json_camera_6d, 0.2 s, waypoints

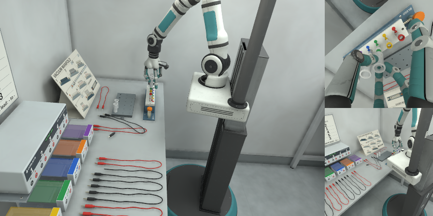R -66 -174 1490, -10 84 53, -100 -8 -6, 15, tips 0 -15 144, 89 -29 145, 9 13 145, -9 13 145, -89 -29 145. Base. Camera 843, 9 -84 -53
{"arm": {"position": [-0.066, -0.174, 1.490], "rotation": [0.011, 0.535, -0.845, -0.995, -0.075, -0.061], "gripper": 0.015, "thumb": [0.000, -0.015, 0.144], "index": [0.089, -0.029, 0.145], "middle": [0.009, 0.013, 0.145], "ring": [-0.009, 0.013, 0.145], "little": [-0.089, -0.029, 0.145]}, "base": [0.000, 0.000, 0.000]}

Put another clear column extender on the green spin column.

{"arm": {"position": [-0.067, -0.166, 1.495], "rotation": [0.011, 0.536, -0.844, -0.995, -0.076, -0.061], "gripper": 0.000, "thumb": [0.000, 0.013, 0.121], "index": [0.089, -0.029, 0.145], "middle": [-0.008, -0.011, 0.124], "ring": [0.008, -0.010, 0.125], "little": [-0.089, -0.029, 0.145]}, "base": [0.000, 0.000, 0.000]}
